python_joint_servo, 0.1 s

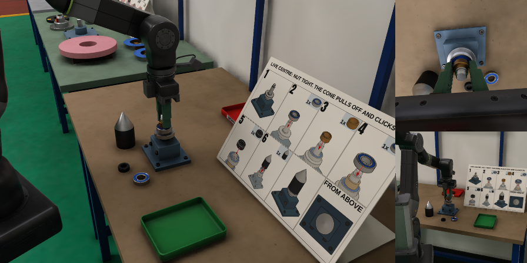R joints 22 25 90 0 65 1, 445 -228 112, 0 0 -100, -39 -92 0, 26. Torso joints 391. Base. Camera -135 -875 595, 63 58 -51, 68 -74 0
arm.servo_j([0.389, 0.432, 1.574, -0.001, 1.130, 0.011])
arm.gripper.move(0.026)
torso.move(0.391)
base.move(0.000, 0.000, 0.000)

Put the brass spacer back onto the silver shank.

arm.servo_j([0.389, 0.436, 1.576, 0.000, 1.125, 0.010])
arm.gripper.move(0.042)
base.move(0.000, 0.000, -0.001)
